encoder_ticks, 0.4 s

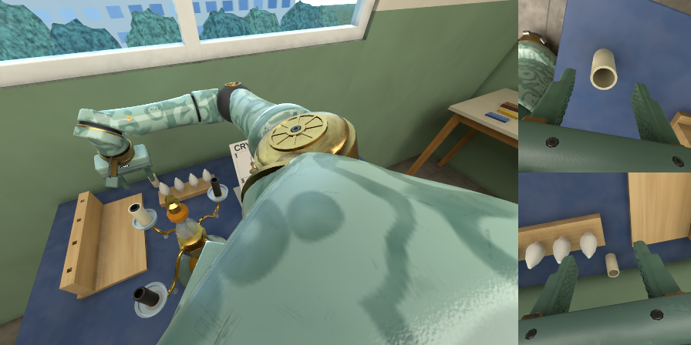R joints 72 58 -72 100 -147 105 55, 507 -353 204, 18 -12 -98, 74 68 5, 58. L joints 73 14 -89 65 -135 92 68, 531 82 81, 0 -1 -100, 68 -73 1, 58. Torso joints 378. Base. Head -76 47. Camera 71 -78 635, 16 -67 -73, -97 -24 0
2868,2707,1231,3184,372,3244,2672,58,2877,2209,1039,2789,510,3091,2824,58,378,0,0,2048,1180,2580

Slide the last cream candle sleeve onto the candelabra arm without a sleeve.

2806,2667,1234,2978,354,3025,2554,58,2877,2208,1039,2788,510,3091,2823,58,378,0,0,2048,1181,2580
